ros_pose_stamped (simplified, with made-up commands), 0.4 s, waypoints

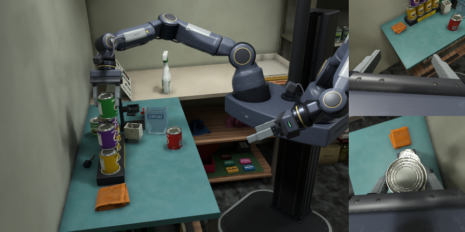R 630 -380 279, 35 34 -87, 69 -72 -1, 67. L 458 151 283, 44 -74 -51, -90 -37 -24, 110. Base. Camera 1189 619 766, -60 -67 -44, -73 68 -4
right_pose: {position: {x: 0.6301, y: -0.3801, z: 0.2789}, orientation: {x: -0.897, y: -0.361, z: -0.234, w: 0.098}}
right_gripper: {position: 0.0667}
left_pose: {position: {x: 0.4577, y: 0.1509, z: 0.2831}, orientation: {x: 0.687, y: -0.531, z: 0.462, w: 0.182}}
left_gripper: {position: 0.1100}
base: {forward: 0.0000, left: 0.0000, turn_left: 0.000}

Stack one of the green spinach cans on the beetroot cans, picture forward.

right_pose: {position: {x: 0.6408, y: -0.3887, z: 0.2782}, orientation: {x: -0.895, y: -0.367, z: -0.235, w: 0.096}}
right_gripper: {position: 0.0567}
left_pose: {position: {x: 0.4574, y: 0.1512, z: 0.2831}, orientation: {x: 0.686, y: -0.531, z: 0.462, w: 0.183}}
base: {forward: 0.0000, left: 0.0002, turn_left: 0.000}
